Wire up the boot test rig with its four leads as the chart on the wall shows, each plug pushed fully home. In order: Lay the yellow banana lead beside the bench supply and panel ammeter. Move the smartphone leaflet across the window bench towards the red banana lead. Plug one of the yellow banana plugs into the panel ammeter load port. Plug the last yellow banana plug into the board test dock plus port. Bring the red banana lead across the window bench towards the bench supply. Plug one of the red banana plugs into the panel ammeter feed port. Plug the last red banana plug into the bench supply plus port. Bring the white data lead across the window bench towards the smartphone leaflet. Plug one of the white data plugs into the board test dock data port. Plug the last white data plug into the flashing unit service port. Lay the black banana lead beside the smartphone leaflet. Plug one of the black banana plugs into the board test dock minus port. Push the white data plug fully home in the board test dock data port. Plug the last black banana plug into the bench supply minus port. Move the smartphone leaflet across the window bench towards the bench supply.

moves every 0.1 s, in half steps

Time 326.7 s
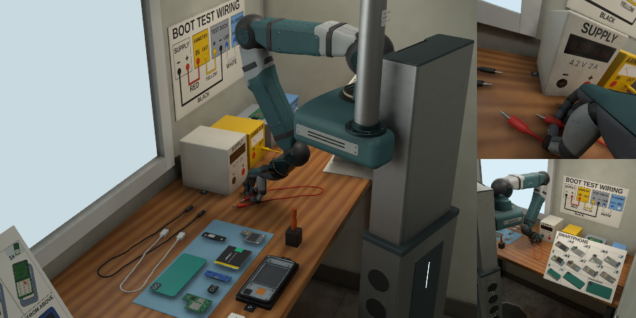C527 R502733647465592483454499589003t519532606i518558608m506543574e507605653

Rt499497500i501495500
Ri501495500
Rt499501500i500499500
Rt499504500i500499499m500501498
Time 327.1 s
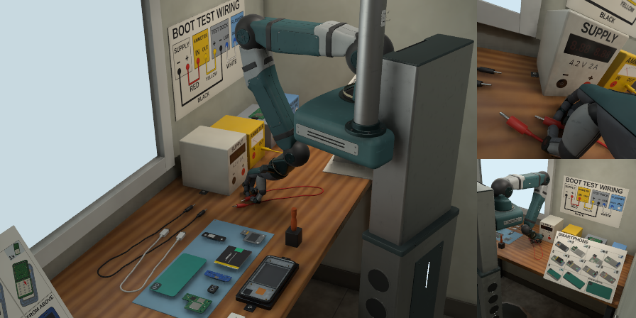C527 R502733647465592483454499589003t519531605i519555607m506543574e507605653

R501506498497504505500m501500497
R500506500493516517500t499503500
R502506501489524526500t499502500m500500497
R502506501488528532500
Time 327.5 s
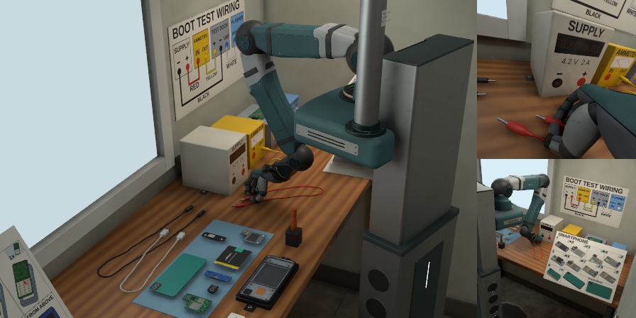C527 R501733647455588483463498593001t518534605i519556607m507543570e507609653

R500508500488526535500i500497499m500500497
R500508500490524536500
R500508500492522537500m500500498
R502508501491520538500
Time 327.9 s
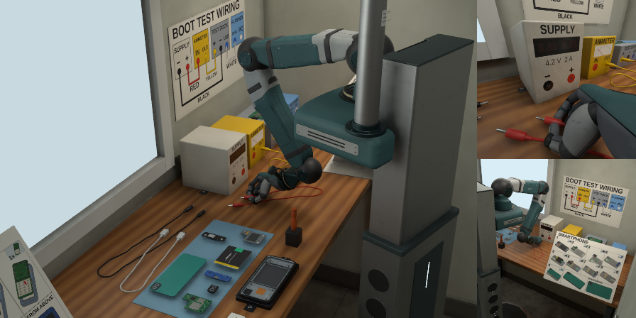C527 R500733647430571488481498598001t518535605i519557607m506544567e508621653

R502508501494516533500
R502506501497508519500
R500506500
hold
hold
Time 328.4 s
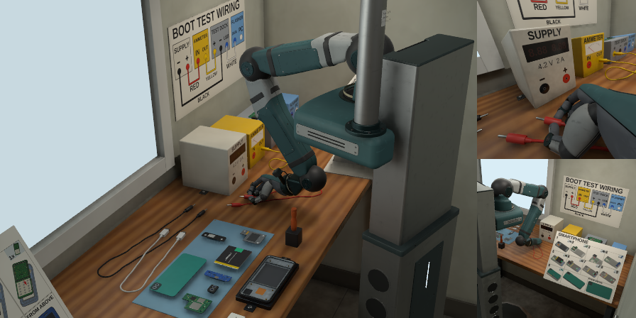C527 R500732647422562490486498599001t518535606i519557608m506544567e509628652

R499486502499502502500t500503499i501495498
R500464504497504501500t500508496i502490495
R503444520495508497500t501514493i503486492m500501499
R511436535490512493500t501510496i502490495m500501498
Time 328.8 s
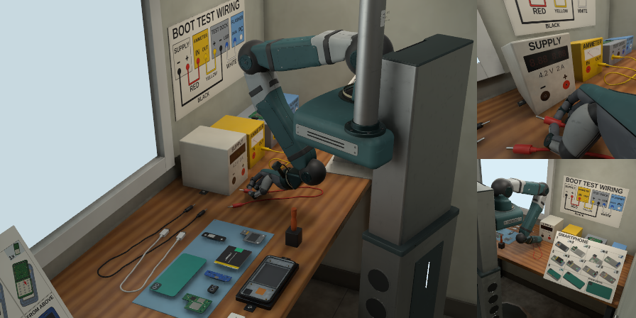C527 R500728648422562490487499599000t518534606i519556607m506544567e509621654

R516432551486518488500t500507497i501493497m500500497
R519436562482522483500m500500497
R524446574478524482500t500508496i501492496m500501498
R530458581476528481500i502492495
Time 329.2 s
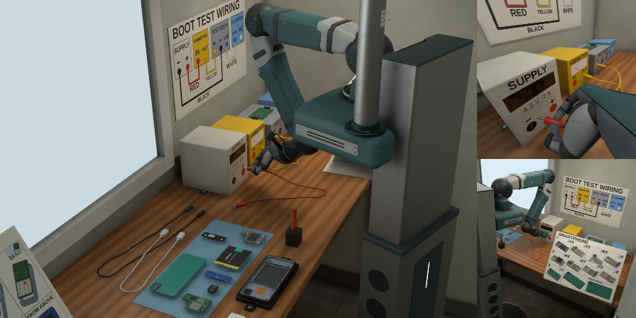C527 R504714661428569494504513599001t518535606i519556608m506545563e516596662

R533476588472528481500t501510495i502490494
R534492590470528480500t501511494i502489493
R536510591472528481500t501513493i502487492
R537524588473526483500t502515492i503486491
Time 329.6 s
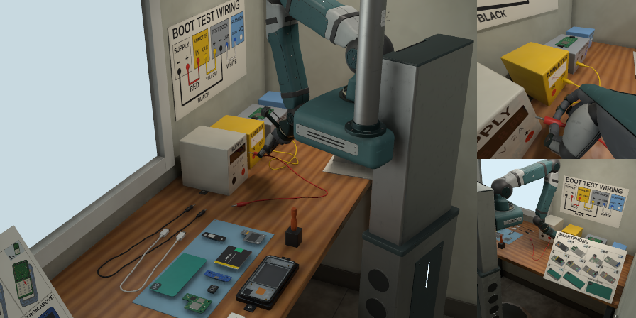C527 R511712678436577493526530592001t518535606i521556608m506545563e530578668

R536542578474522484500t502516491i501484490
R530552568477518488500i502485490
R526552554482514491500
R521542541488510493500
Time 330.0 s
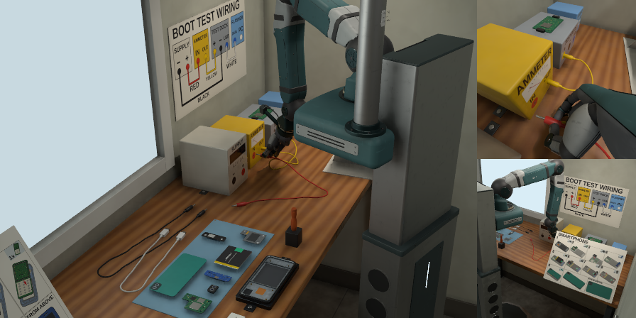C527 R516722692442580488541542581000t517535606i519555608m506545563e537581673

R516522525493506496500
R509508509t502517490i503484490
Rt502514493i503487493m500500499
Rt501509495i501491495
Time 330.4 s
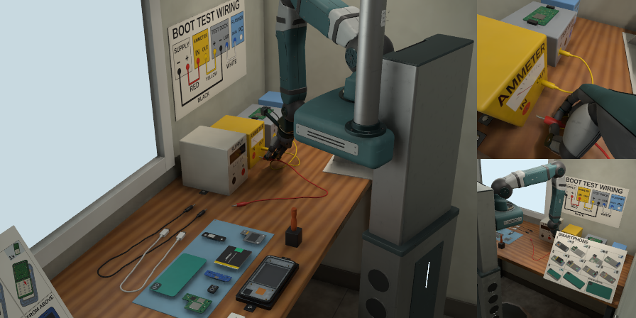C527 R518725694443581487544543579000t517535606i519555608m506545563e539583675

Rt501508496i502492496
hold
Rt501509496
R497502501503506504500
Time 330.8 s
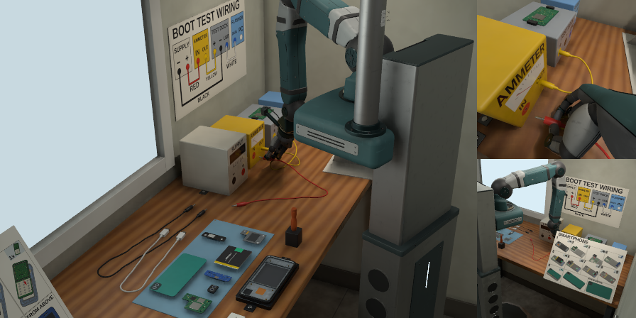C527 R518725694443581487544543579001t518534606i520555608m506545562e539583675

R491504504505516512500
R486506504507522517500
R485508503506524519500
R487506502505518516500
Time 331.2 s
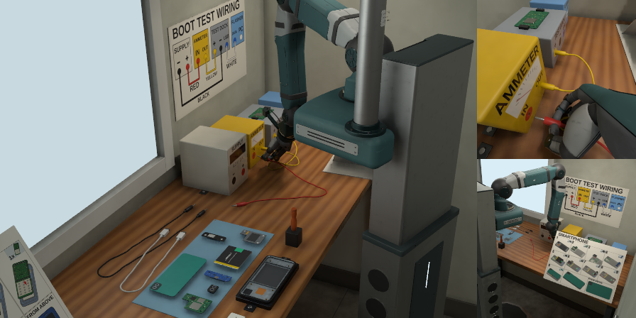C527 R516725696434575498549545574001t517534607i520555608m506545562e537587675

hold
hold
hold
R501498503489498492500
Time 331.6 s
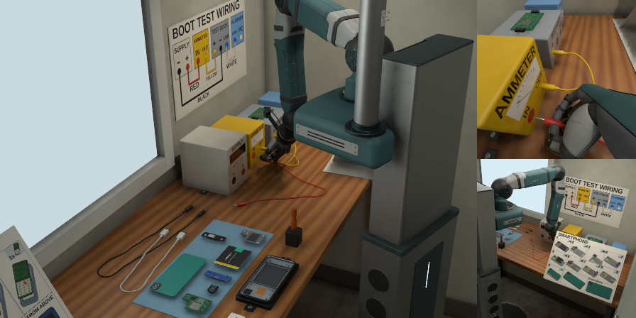C527 R515726696431572502550546573001t517534607i520555608m506545562e536588675

R503494504475496482500
R502490505468494479500t501510495i500491495m500500501
R503490504470494480500t502512494i501489494
R504494502481494488500t502513493i502488493
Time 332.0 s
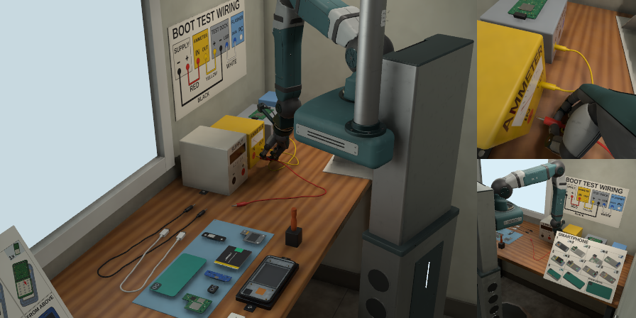C527 R515725696441579485554553565001t517534607i519555608m506545563e538581674

Rt502515492i503487492
R500500500498498499500t502514492
R500500500498500499500t501510495i502491495m500500499
Rt501509496i502492496
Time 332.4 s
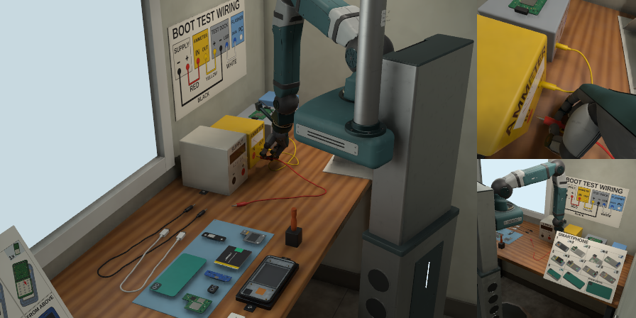C527 R516724696443580482554554564001t517534607i519555608m506545563e538581674

hold
Ri501492495
hold
hold
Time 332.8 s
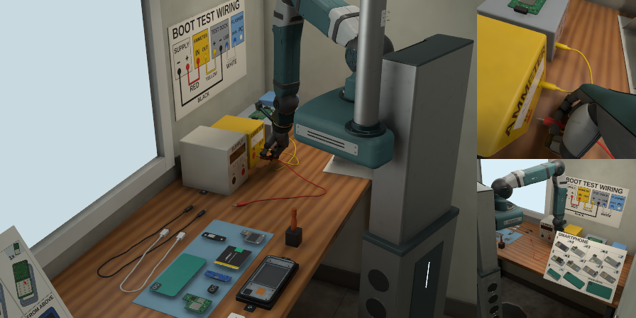C527 R516724696443580482555554564001t517534607i519555608m506545562e538581674

R496498503
R494498503
R491498504500498500500
R494500503
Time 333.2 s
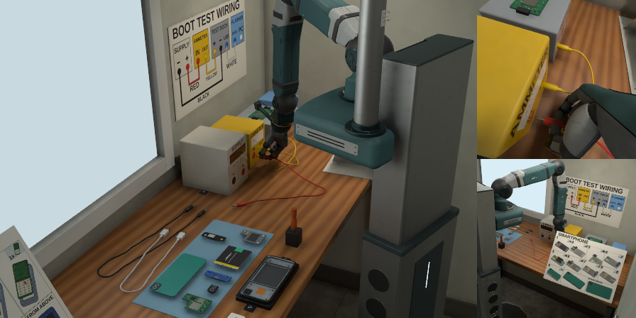C527 R515724696443580481554554564001t517534607i519555608m506545562e538580674

R494500503
R494500503
R492500503
R492500503500498500500
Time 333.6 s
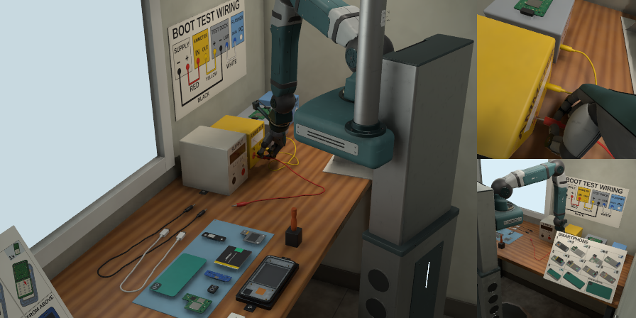C527 R513724697443580481554554565001t517534607i519555608m506545562e537581673

R494500503
hold
Rt502510495i501491495m500500501
Rt503512494i502490494
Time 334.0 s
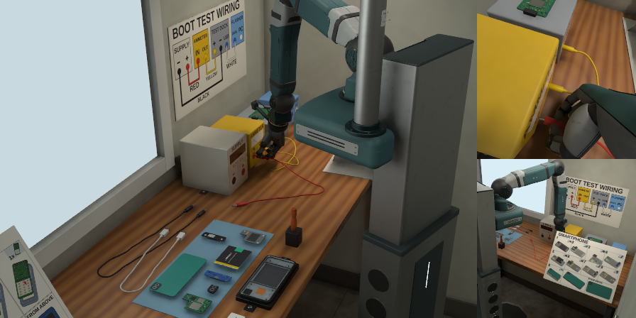C527 R513724698443580481553554565001t517534607i519555608m506545562e537581673

hold
R496500503t502511495
R492498507t501512494i498488493
R486496509502498501500t501514492i496487491
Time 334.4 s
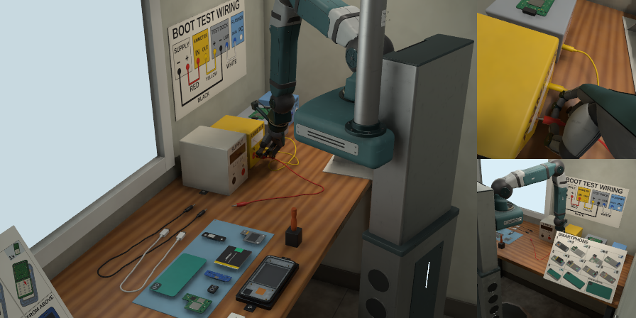C527 R512724698443580481554554565000t517535607i522555609m506545563e537581673

R487498507t502515491i499485490
R488500505500498500500t504517490i504484489
R489500508t504517490
R488500510500498500500i503483489
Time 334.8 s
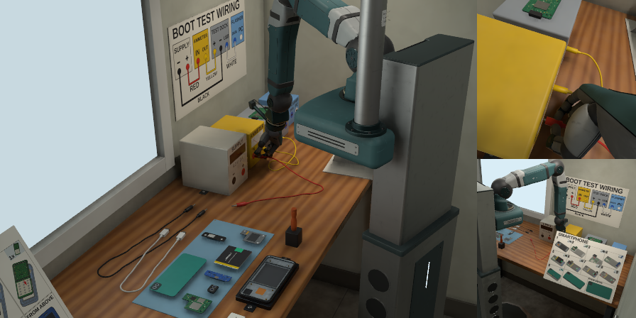C527 R511724699443580480553554565000t515535606i519555608m506545563e536581673

R485500510
R486500509500498500500
hold
hold
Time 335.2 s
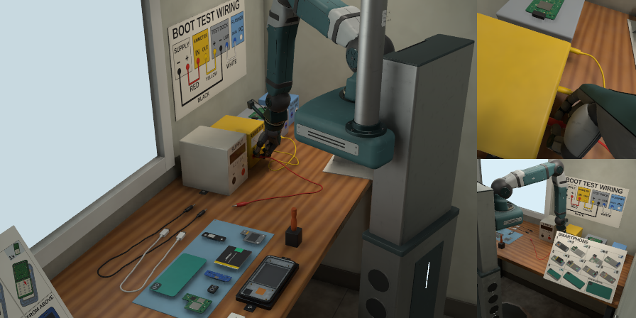C527 R510724699443580480552554566000t515536606i519555609m506545563e535581673

R498500504
R503500499500500500500t504513493i503487492
Rt501505498i501495498
Rt499499500i500501500
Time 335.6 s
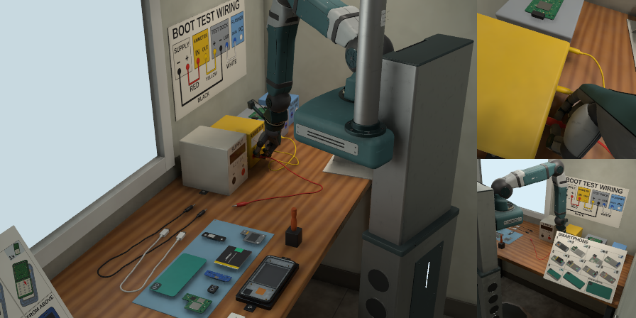C527 R510724699443580480553554566001t515535606i519556609m506545563e536581673

Rt499496501i500503500
R500502500t500495501i500505500
Rt501493500i499509499m500499505
Rt502496500m500498507
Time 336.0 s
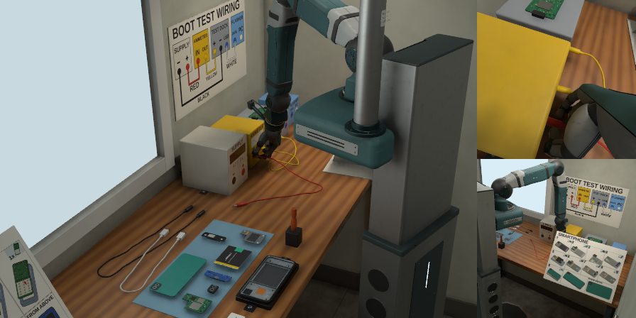C527 R510724699443580480552554566010t515528607i518562608m506544565e535581673

Rt502500499i499506499m500498508
R504498502i499504499m500500506
R509486505500502500500m500500504
R516472504500504500500t501500500i499504500
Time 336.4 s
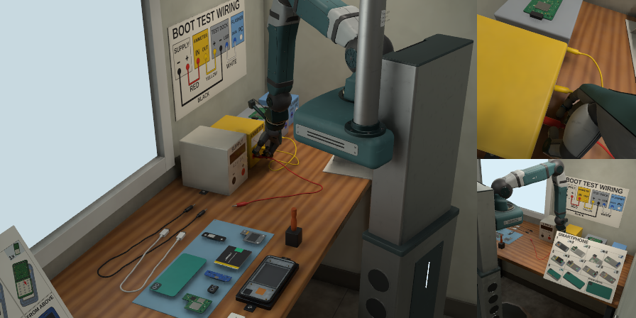C527 R511723699443580480553554565010t517529606i518564607m506543573e536580673

R522460498500504500500m500500502
R526456489500504500500i499504501
R524460481t500499500i500500501
R519468481500502500500i500498500
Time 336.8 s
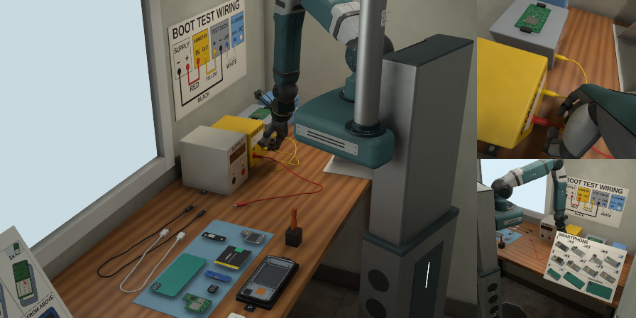C527 R516714697443580482555554564012t517529606i517568608m506543574e540572671

R509482487
R503494495i500498500
hold
hold
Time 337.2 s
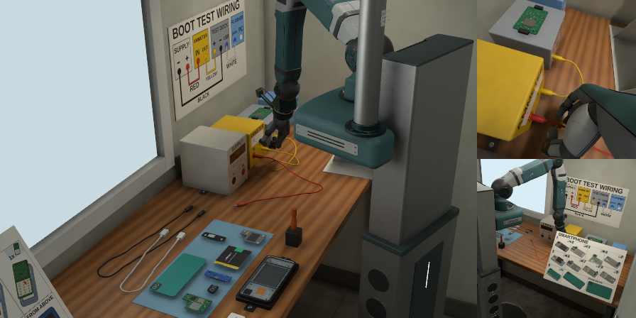C527 R517713696443580482555554564012t517528606i517566608m506543574e540570670

R495494475508490502500
R490490447517482507500
R484488419525472509500
R478488405527464510500
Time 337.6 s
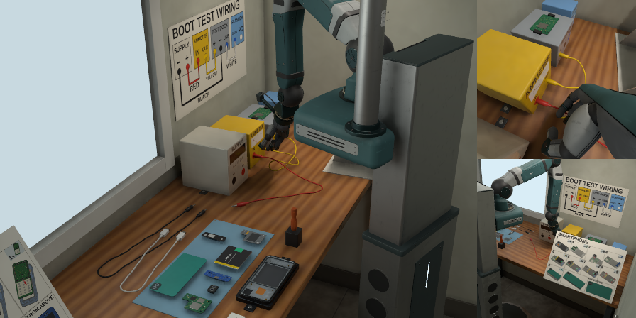C527 R514711684442580483542547578011t517528606i517566608m506543574e537569668

R468492397529458509500
R461496394528454510500
R460500391528454510500
R465506391528454510500
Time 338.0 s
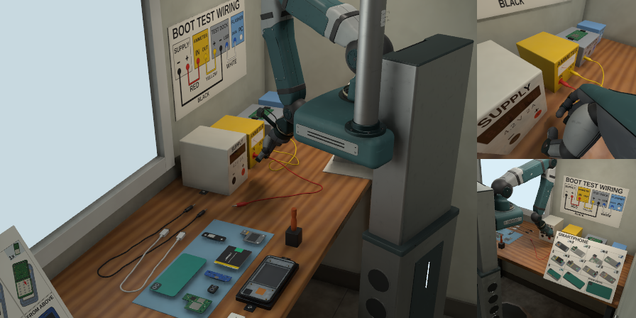C527 R508710663443580481512531594011t517528606i517566608m506543574e525574662

R477520393529456513500
R490534395531460519500
R502544406529468522500
R512548421526474523500
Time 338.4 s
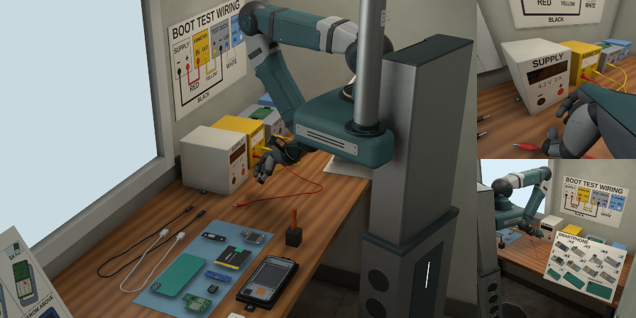C527 R507717644438577482484510598011t517528606i517566608m506543574e510597655

R515544438521480520500
R514536453516486517500
R510522473508492511500
hold
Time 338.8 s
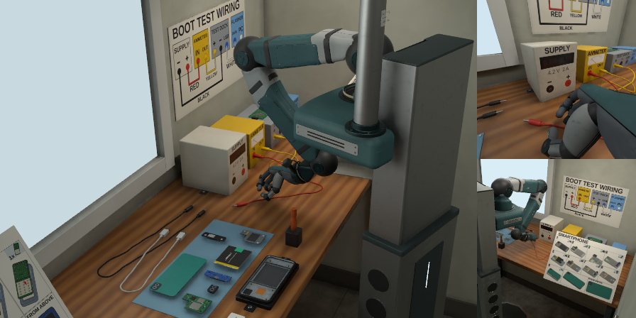C527 R509722636433572484475499597011t517528606i517566608m506543574e506619649

hold
R500500500
R496502500
R478508502500496500500
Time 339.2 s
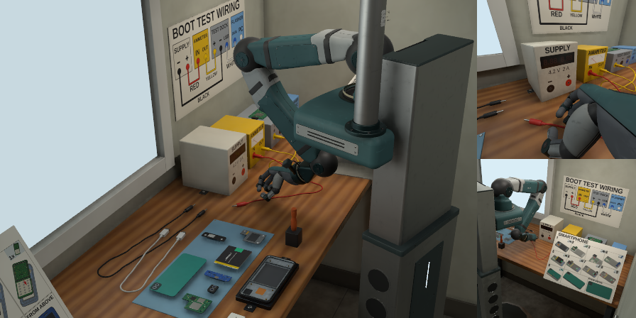C527 R508723636433572484475499597011t517528606i517566608m506543574e506620649

R456514506500494500500
R443518506500492500500
R441522505500490500500
R455526503
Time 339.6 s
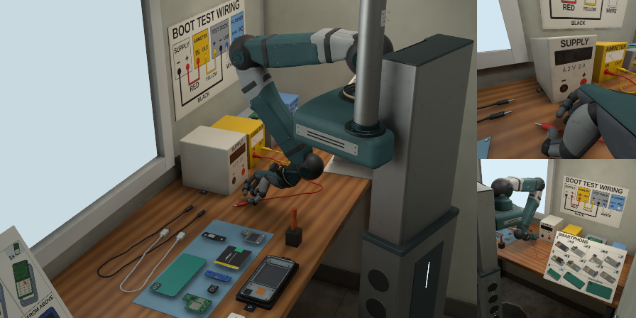C527 R499726637433572480470499595011t517528606i517566608m506543574e503617645

R474530502500496500500
R488532501
R497528501
R500516500
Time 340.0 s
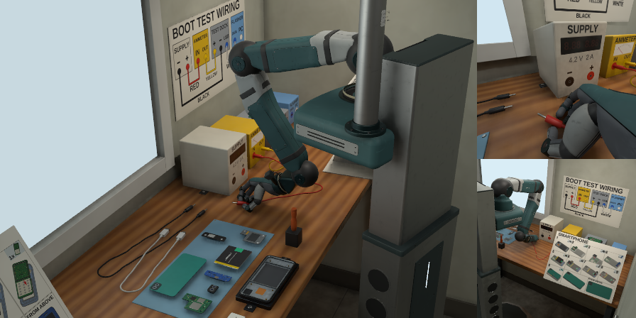C527 R495733637433572479468498595011t518528606i517566608m506543574e503621644

hold
Rt499504500i500495500
hold
hold
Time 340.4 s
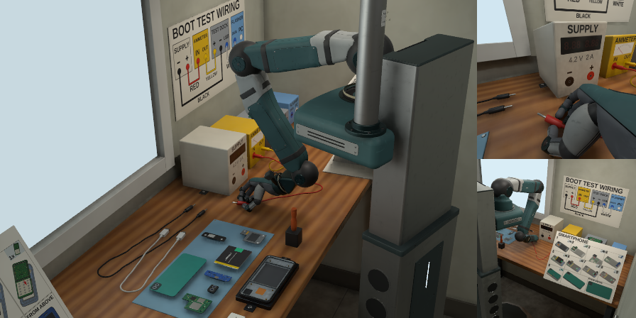C527 R495733637434572479468498595007t518531606i518562607m506543574e503621644

Rt499503500i500495500
hold
Rt499498500i500496500
Rt499497500i501496500
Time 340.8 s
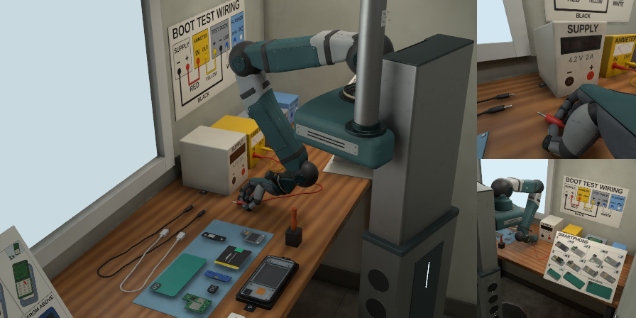C527 R495733637434572479468498595004t519532606i518558607m506543574e503621644

Ri501496501
Ri500496501
Rt499499501i499500500
Rt499503500i500498499m500500499
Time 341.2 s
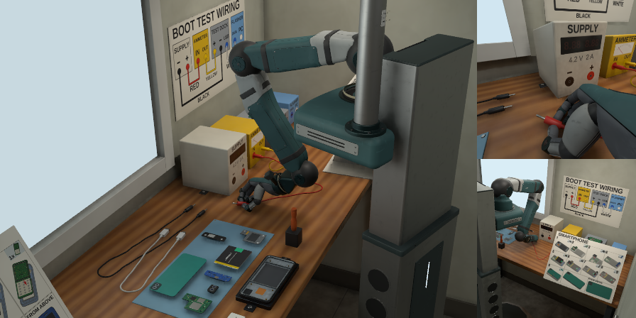C527 R495733638434572479468498595004t518531606i519555607m506543574e503621644

Rt500507498i501495497m500500497
Rt500509497i502492496
Rt500508497m500500497
Ri501492496m500500497
